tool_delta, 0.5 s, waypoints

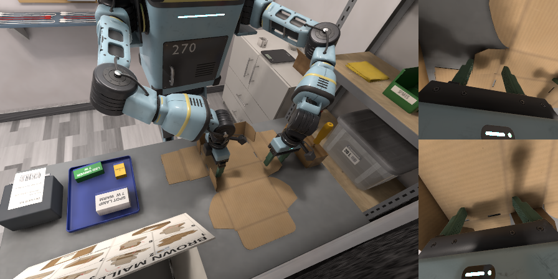R 93 658 441, 0 100 0, 36 0 -93, 99. L 329 635 453, -9 100 -3, -93 -9 -36, 62. Base. Camera 673, 9 76 64, 99 -12 0

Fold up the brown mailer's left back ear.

R500495515500500500501 L500490519498499501498 B500500500
